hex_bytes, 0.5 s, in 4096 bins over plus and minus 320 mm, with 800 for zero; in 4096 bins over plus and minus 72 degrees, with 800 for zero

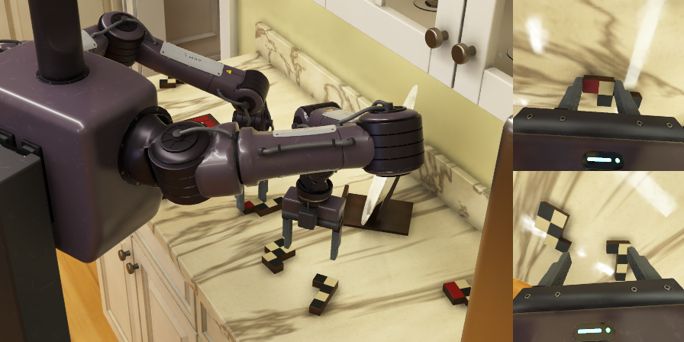R 111 1017 1256, 0 100 0, 93 0 -36, 85. L -8 1073 1490, 0 100 0, 85 0 52, 47. Base. Camera 1096, 0 55 83, 100 0 0

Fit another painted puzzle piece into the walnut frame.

7E58318008007FE7EB39C8037FD7D4800800800AC2800800800
